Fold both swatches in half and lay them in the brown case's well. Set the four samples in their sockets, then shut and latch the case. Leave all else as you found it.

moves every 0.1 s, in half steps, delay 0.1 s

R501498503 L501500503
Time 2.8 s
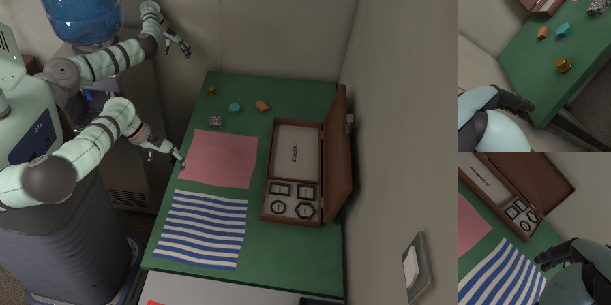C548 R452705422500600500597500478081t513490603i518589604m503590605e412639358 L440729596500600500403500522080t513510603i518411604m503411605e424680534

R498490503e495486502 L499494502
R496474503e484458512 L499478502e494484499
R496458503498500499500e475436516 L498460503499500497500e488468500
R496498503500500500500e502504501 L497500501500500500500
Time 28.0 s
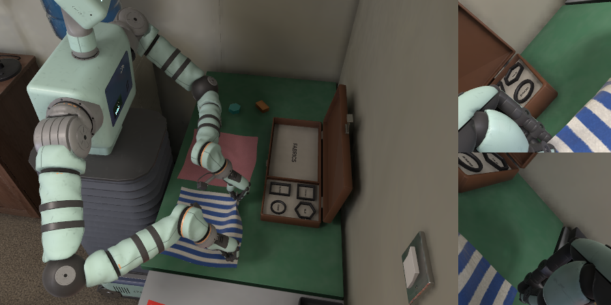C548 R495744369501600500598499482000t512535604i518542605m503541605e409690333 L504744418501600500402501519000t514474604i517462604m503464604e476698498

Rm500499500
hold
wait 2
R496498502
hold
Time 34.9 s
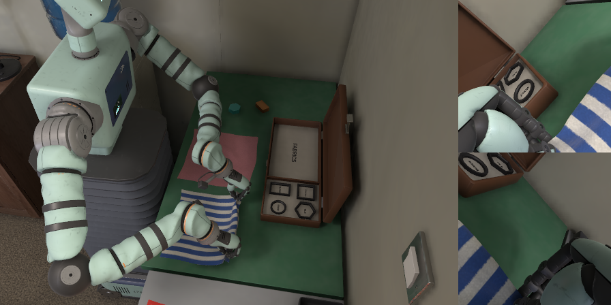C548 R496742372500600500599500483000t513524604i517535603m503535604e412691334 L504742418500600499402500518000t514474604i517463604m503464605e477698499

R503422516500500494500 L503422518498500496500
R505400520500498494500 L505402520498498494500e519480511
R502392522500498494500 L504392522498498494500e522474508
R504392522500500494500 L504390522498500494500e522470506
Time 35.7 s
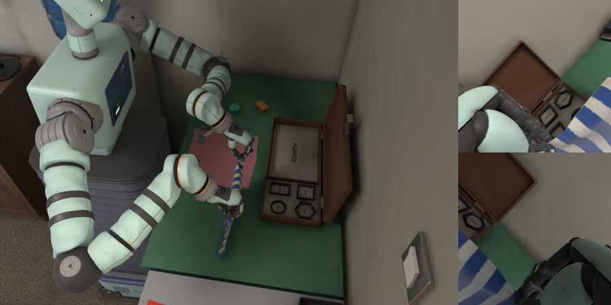C548 R500699382510600500598490484000t513524604i517535603m503535604e425674330 L508699429509599495402510518000t514474604i517463604m503464605e488681507

R521428576502498494500 L521428578496498494500
R526446592501500492500 L526448592496500494500
R529468600501500492500 L529472600498500494500
R531484604500498494500 L531486604498498494500
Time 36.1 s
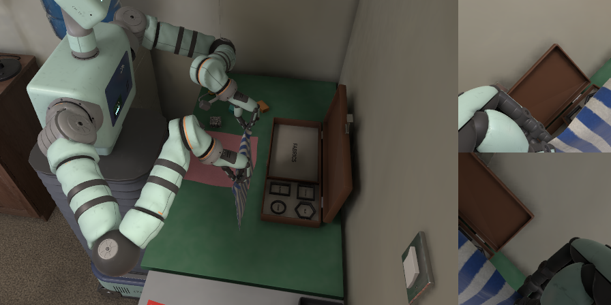C548 R506688400515599501598485484000t513524604i517535603m503535604e446670339 L514688448514599493403515517000t514474604i517463604m503464605e490677524

R529492604500498494500 L529494604498498496500e473522596
R529496604502500494500 L529498604498500496500e465524596
R529498604502500494500 L529498604498500494500e457522593
R529496604501498492500 L529498604498500494500e450526585
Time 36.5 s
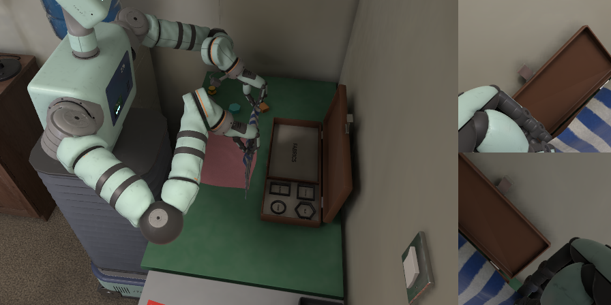C548 R513687424519598502597482484000t513524604i517535603m503535604e465671357 L521687471518598491403519517000t514474604i517463604m503464605e483681546

R529496604501498492500 L529498604498498494500e444520580
R531498602503500492500 L531498602498498494500e442510578
R535498599503500492500 L535498599498500494500e443504570
R544498589503498492500 L546498591498500494500e450506555
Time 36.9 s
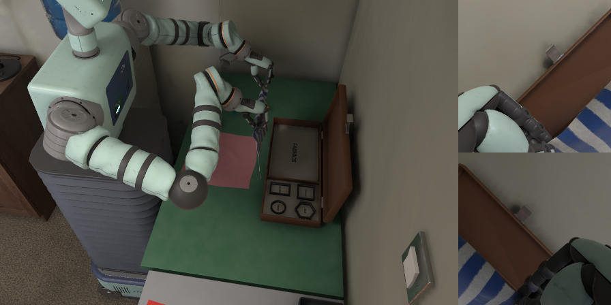C548 R521687447524597502596477485000t513524604i517535603m503535604e475671379 L529687494522597489404523516000t514474604i517463604m503464605e470684564

R566498567503498488500 L565498569497500490500
R587498540503498484500 L585498542493500485500
R600500509505498482500 L597500513493500483500
R603500487505498480500e504482504 L603500489495500482500
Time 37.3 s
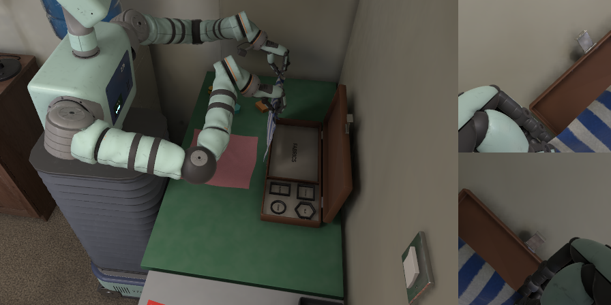C548 R540687458533594503594468485000t513524604i517535603m503535604e478669390 L547688505530594485407533515000t514474604i517463604m503464604e467686565

R604500477503496480500e504480502 L604500479493502481500
R602502475503496480500e505484510 L598502479493502483500
R586516480503498482500e503496516 L581516482495500486500
R563530484501498486500 L561532484495500488500
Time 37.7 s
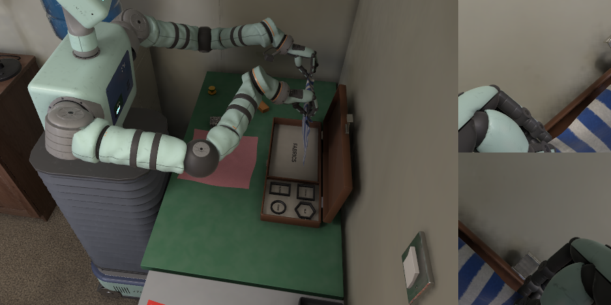C548 R562689455545589505589456486000t513524604i517535603m503535604e479665393 L569690502540589480411543514000t514474604i517463603m503464604e475688554

R529548488501498492500 L527548488497500492500
R494560494 L493558491
R466564500502500498500 L464562497
R448562502e485546483 L446560502
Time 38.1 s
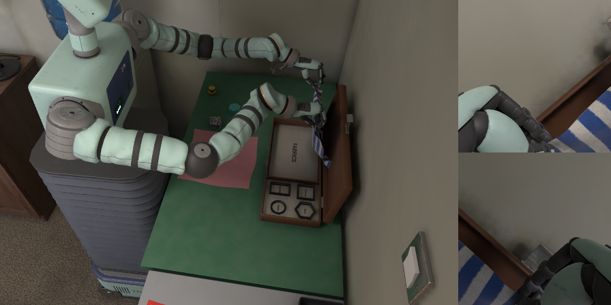C548 R563702454548588506587453487000t513524604i517535603m503535604e477673393 L570703502543588479413547514000t514474604i517463603m503464604e471695553

R437558506e483544483 L435558506
R435558508e481548487 L433558507
R439558508e481546491 L439556506
R441558506e478544494 L443556506500502500500
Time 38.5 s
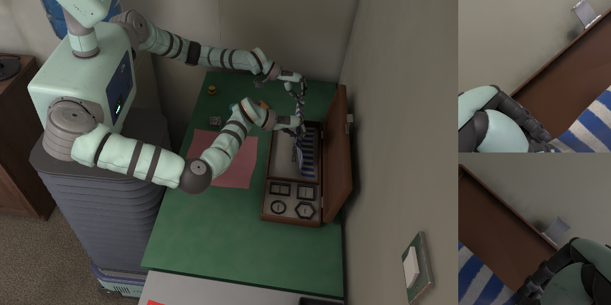C548 R549716456548587506587453486000t513524604i517535603m503535604e473683390 L557716504544587479413547513000t514474604i517463603m503464604e458705558

R445556506e478542496 L445556506
R447556506e478540498 L448556504500500500500
R456548505e480536501 L456548505
R468536502e486524501 L468534504
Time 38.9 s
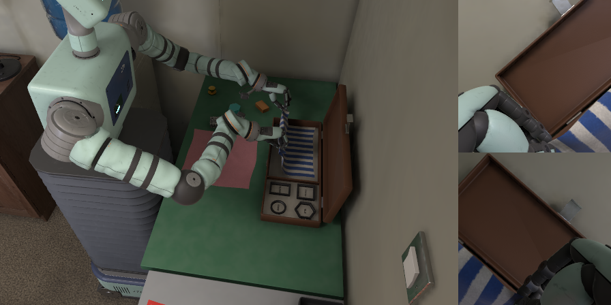C548 R538728458548587506587453486000t513524604i517535603m503535604e468692389 L546729505544587479413547514000t514474604i517463603m503464604e445711559

R482520501 L482518501
hold
hold
R498496498 L498496498
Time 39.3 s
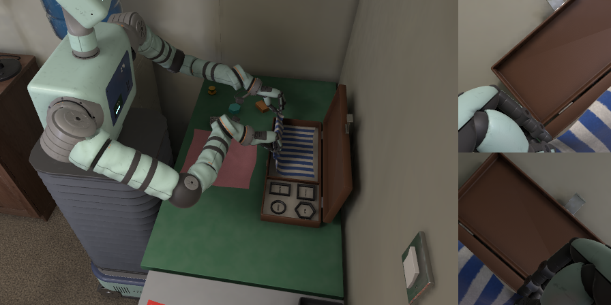C548 R536731458548588506587453486000t513524604i517535603m503535604e467694389 L544731506544587479413547514000t514474604i517463603m503464604e443712560

hold
hold
R496496496 L498496496
hold
L496496496
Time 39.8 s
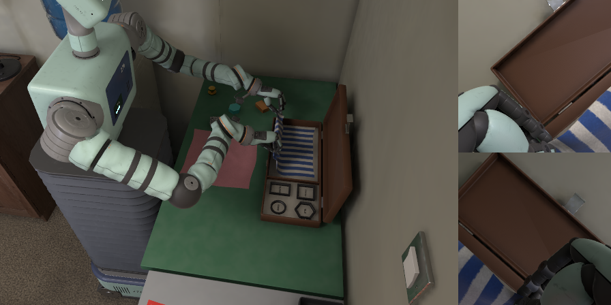C548 R536731458548588506587453486000t513524604i517535603m503535604e467694389 L544731505544587479413547514000t514474604i517463603m503464604e443712559

hold
hold
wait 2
R516504497500500494500 L518504501500500496500
R536512499499500490500 L538510501499500490500
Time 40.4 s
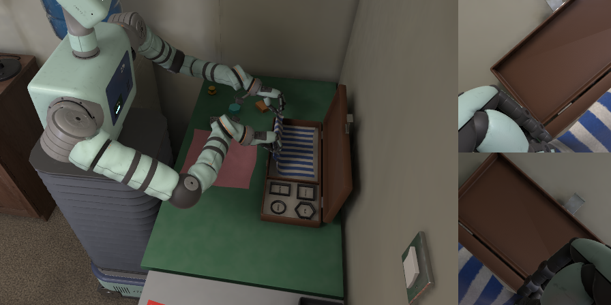C548 R537731458548587506587453486000t513524604i517535603m503535604e467694389 L544731505544587479413547514000t514474604i517463603m503464604e444712559

R548516501497500488500 L548516499499500488500
R550518501499500486500 L550520501499500486500
R546522497499500486500e508492535 L548520501499500486500
R540524495499500488500e505494536 L540522497497500488500
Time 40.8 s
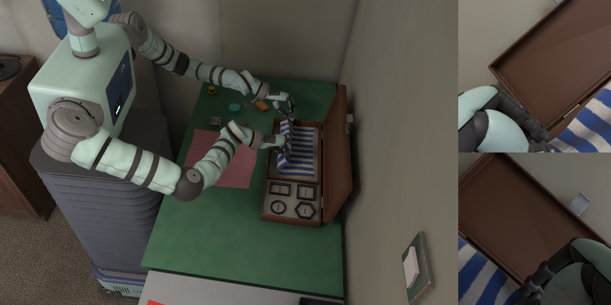C548 R548736458556582505582445487000t513524604i517535603m503535604e469692397 L556736506552582478418555513000t514474604i517463603m503464604e449714553

R530522494499500488500e499500536 L532522494499500490500
R522518496499500490500 L524518494501500490500
R512510497 L512510495
hold
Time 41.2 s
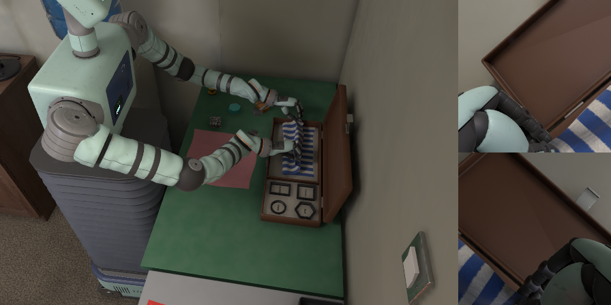C548 R555741457563578504578438488000t513524604i517535603m503535604e469693403 L563741505558578477422561513000t514474604i517463603m503464604e452715547

hold
L496496500
hold
hold
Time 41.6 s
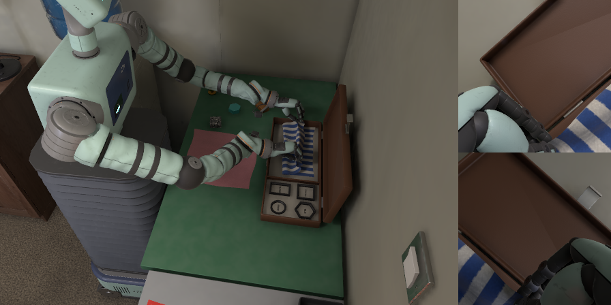C548 R555741457563578504578438487000t513524604i517535603m503535604e469693403 L563741505558578477422561513000t514474604i517463603m503464604e452715547

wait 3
Rt502520493i499493496m500499498 Lt502478492i499509496m500501498
Rt501505499i501511503m500515502 Lt500494498i501491502m500486502
Rt500491501i501527503m500526502 Lt499511500i501471503m499474502
Rt500485501i500531502m500528502 Lt499516500i501471501m500475501
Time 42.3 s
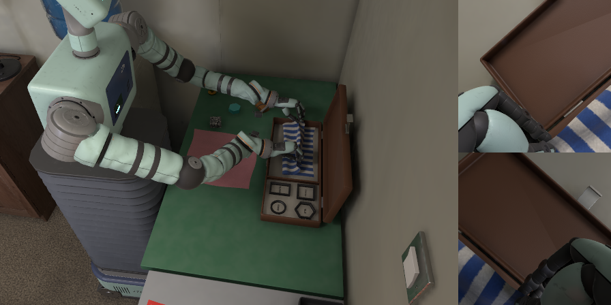C548 R555741457563578504578438487008t513526603i518545605m503548605e469693403 L563741505558578477422561513007t513473604i518455606m503452606e452715547

Rm501519500 Li500478500m501483500
Rt500492500m501510499 Li500490498m501489499
Ri500503500 Lt500503500
Lm500497500
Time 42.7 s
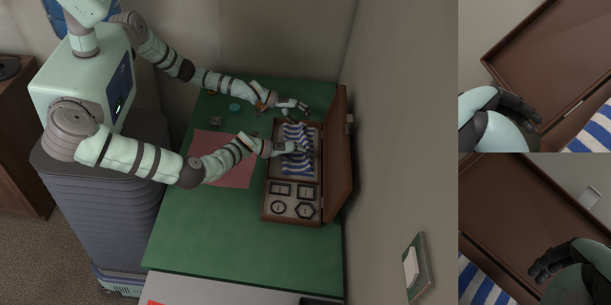C548 R555741457563578504578438487044t513511604i517568605m504567605e469693403 L563741505558578477422561513043t512489604i518433605m503433605e452715547

R500494498 L500496498
R508486497 L508486497
R514476495 L514476495500498500500
R512464495500500504500 L512464497502498504500
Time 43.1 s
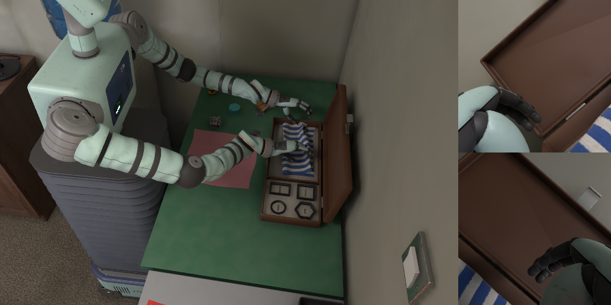C548 R558739457563578504578438488045t513511604i518567606m504568605e470691403 L565739505558578477422561513044t512489604i518433605m503432605e454714547

R500454496501500510500 L502454496503500508500
R472456492501502518500 L476456494507500517500
R445466488498502528500e505488450 L447464488508498525500
R423486485498502532500e497498450 L423484485510498529500
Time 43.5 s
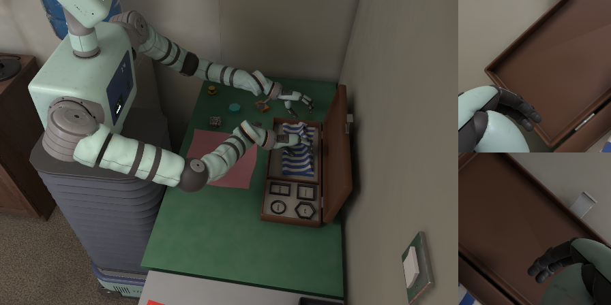C548 R552731455551586503586450487045t513511604i518567606m504568605e471688394 L560731504548586481415551514044t512489604i518433605m503432605e455710552

R409506480500502532500e485514453 L411506482512498529500
R405516477500504530500e479524456 L407516479512498529500
R407520477498504530500e478526464 L405518479510498531500e477508508
R409524478498502532500e476528470 L409524482510500531500
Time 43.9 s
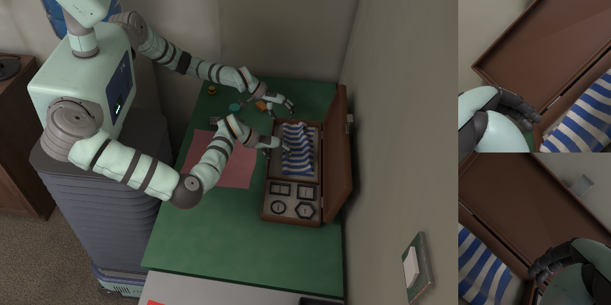C548 R531734451530595502594471485045t513511604i518567606m504568605e467692384 L540735500528595489406530516044t512489604i518433605m503432605e449712555

R413528478498502532500e474528474 L415530484512500529500
R421538480498504530500e475528482 L423538485512498529500
R435544483498504528500 L435542485510498527500
R453540489498502522500 L453536489507498521500
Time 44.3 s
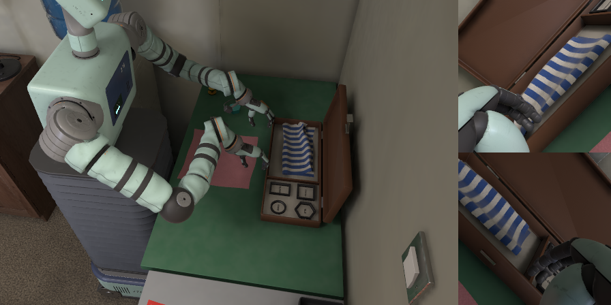C548 R514743447508600501598492484045t513511604i518567606m504568605e462698380 L522743497508600498402508517044t512489604i518433605m503432605e444715554

R467530492499502516500 L468528492505500514500
R482514495 L482516495
R494502500
R498498500500500502500
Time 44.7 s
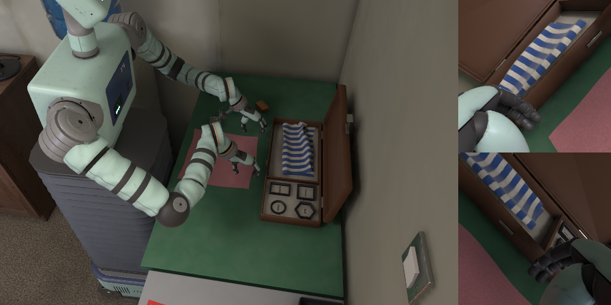C548 R510747446501600500599499483045t513511604i518567606m504568605e460701380 L518747496502600500401502517044t512489604i518433605m503432605e443716553

hold
hold
L500474500t500497500i500503500m500503500
L506454500t500491500i500508500m500509500
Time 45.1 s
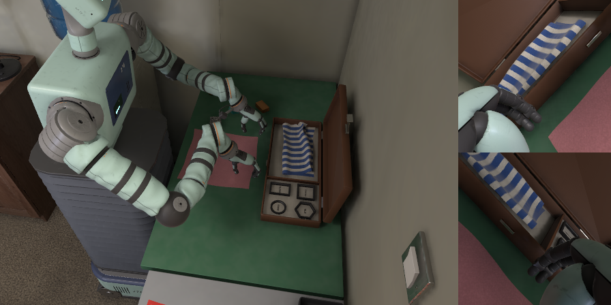C548 R510747446500600500599500483045t513511604i518567606m504568605e460700380 L518745496502600500401502517043t512489604i518433605m503433605e444716553

L534456506500498496500t500488500i500512500m500512500
L567466515500498494500t500489500i500511500m500512500
L587480518498500496500t500491500i500505500m500506500
L595492519498500496500t500497500i500504500m500505500
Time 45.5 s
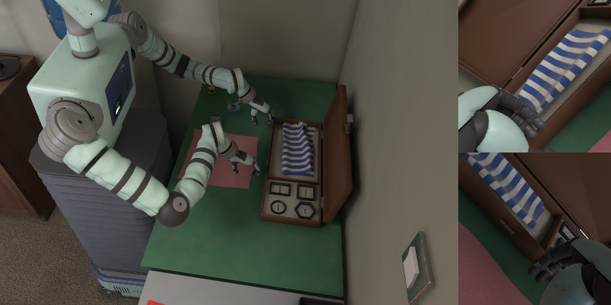C548 R510747446500600500599500483045t513511604i518567606m504568605e460700380 L531739499504600499401504516018t512476604i518445605m503446605e453712552

L597496521500500494500t500497500i500503500
L595496521500500494500t500498499m500502499
L595496521498498494500t501489497i499507498m500504498
L591496520499498492500t500498500i500501500m500501500
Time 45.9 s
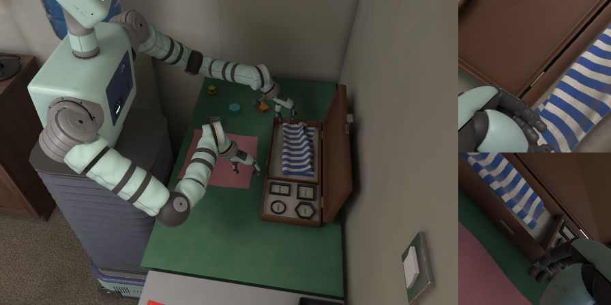C548 R510747446500600500599500483045t513511604i518567606m504568605e460700380 L553739504507600499401507516010t513472604i518449605m503449605e465705547

L571502515t501492497i500505498m500503499
L549512511500500496500t500504501i500498501m500498501
L528520506
L510526503
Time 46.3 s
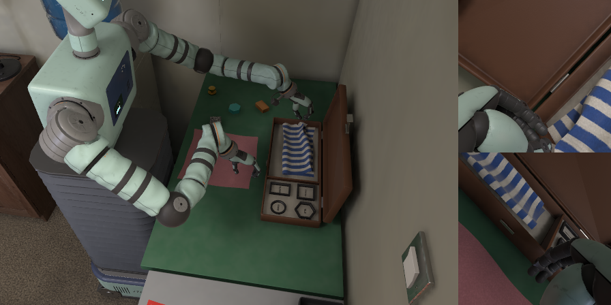C548 R510747446500600500599500483045t513511604i518567606m504568605e460700380 L566742506509600498402509515008t513470603i518450605m503449605e472701542

L502528500
L498528498i500499500
L496530500
L494538500
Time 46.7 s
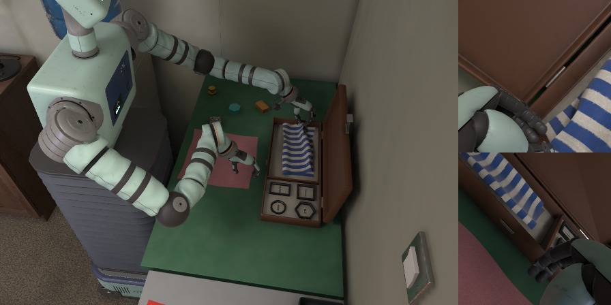C548 R509747446501600500599499483045t513511604i518567606m504568605e460700380 L567746506511599498402511516011t513472604i518449605m503450602e472702541

L494538500
L494534502500500504500m500499504
Lm500499505
Lm500498506
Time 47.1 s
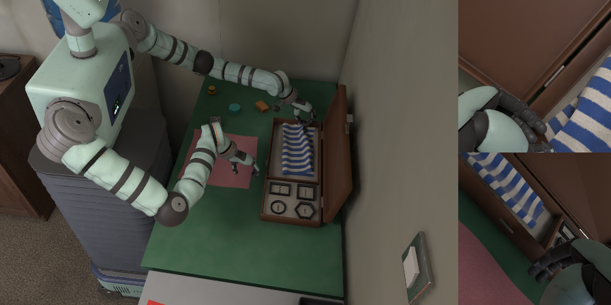C548 R509747446500600500599500483045t513511604i518567606m504568605e460700380 L567747506512599499402512516010t513472604i518448605m503451599e472702540

Lm500497507
L490530501m500497508
L490532501m501496509
L490534501
Lm501495509
Lm500494509
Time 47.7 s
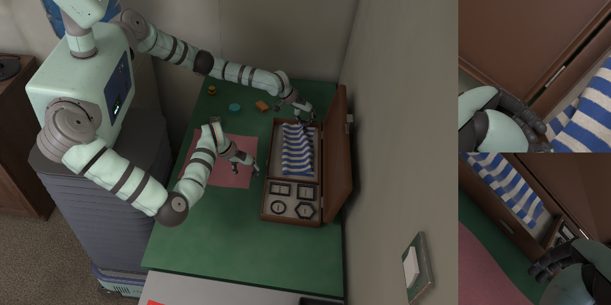C548 R509747446501600500599499483045t513511604i518567606m504568605e460700380 L567746506513599499402513516010t513472604i518448605m504452600e472702540

hold
hold
L498538496497498508500
L507538488497498510500m500492508
L511538483m500490509
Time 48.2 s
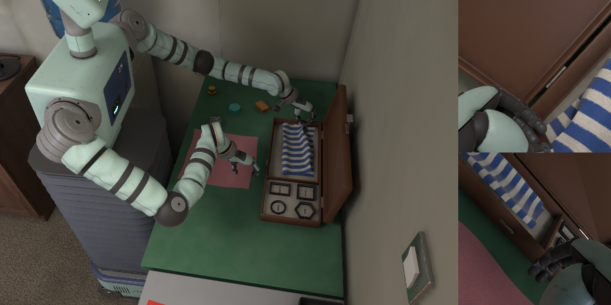C548 R509747446501600500599499483045t513511604i518567606m504568605e460700380 L568746506512599500402512515008t513472604i518448605m504456600e474700538

L511534481495500508500m500486510
L513486487m500499499
L501468492m500499498
R492496499 L490448497500500500500m500502497
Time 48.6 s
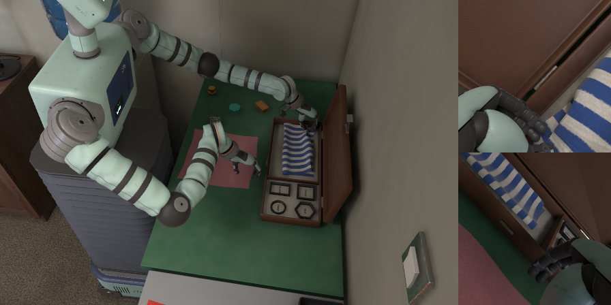C548 R510747446500600500599500483045t513511604i518567606m504568605e460701380 L571750503508600498401508515013t513473604i518448605m504446608e476699534

L484438501
L484444503m500501499
L488456501
L492474499
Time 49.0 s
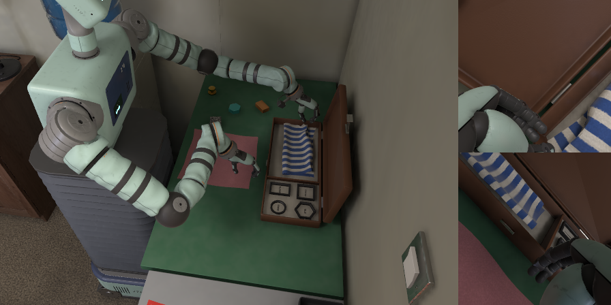C548 R509747446500600500599500483045t513511604i518567606m504568605e460701380 L569738503508600498401508515012t513473604i518448605m504448606e475699539

hold
hold
L476496496t500504501i500496501m500496500e491504513
L450498493500500502500t500509501i500491501m500491500
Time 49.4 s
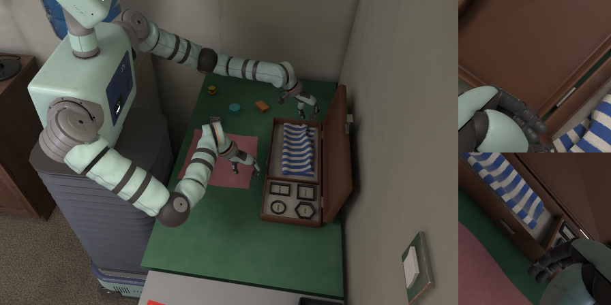C548 R510747446500600500599500483045t513511604i518567606m504568605e460700380 L568736503508600498401508515012t513473604i518448605m504448605e474699541

L424500491500500504500t500515500i500486500m500486500
R498498500 L407500485502502504500t500513500i500488500m500488500
R498498500500500498500 L399500485502502504500
L397502485502502506500
